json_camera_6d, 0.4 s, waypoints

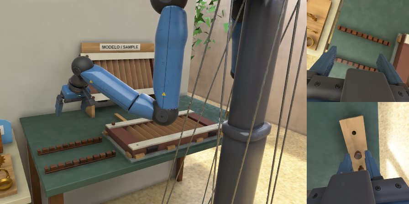R 568 43 1646, -5 95 29, 84 -12 54, 32. L -329 31 1001, -39 68 62, 76 -15 63, 94. Base. Camera 558, 5 -95 -30
{"right": {"position": [0.568, 0.043, 1.646], "rotation": [-0.545, -0.273, 0.793, 0.837, -0.116, 0.535], "gripper": 0.032}, "left": {"position": [-0.329, 0.031, 1.001], "rotation": [-0.527, -0.718, 0.455, 0.757, -0.154, 0.635], "gripper": 0.094}, "base": [0.000, 0.000, 0.000]}

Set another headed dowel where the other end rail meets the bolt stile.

{"right": {"position": [0.567, 0.051, 1.648], "rotation": [-0.545, -0.275, 0.792, 0.837, -0.119, 0.534], "gripper": 0.032}, "left": {"position": [-0.330, 0.030, 1.001], "rotation": [-0.527, -0.718, 0.455, 0.757, -0.154, 0.635], "gripper": 0.094}, "base": [0.000, 0.000, 0.000]}
